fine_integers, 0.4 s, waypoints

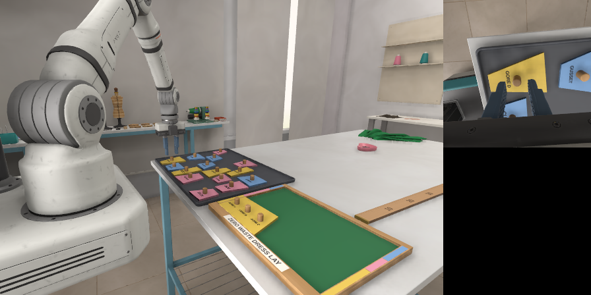R 422 407 49, 0 1 -100, 100 -9 0, 30. Base. Camera 54 -505 318, 54 80 -25, 83 -56 0
42179,40711,4893,-23165,-21124,-29,3033,0,0,0

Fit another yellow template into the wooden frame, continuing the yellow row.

42221,40859,2377,-23169,-21130,-212,3033,-21,0,0
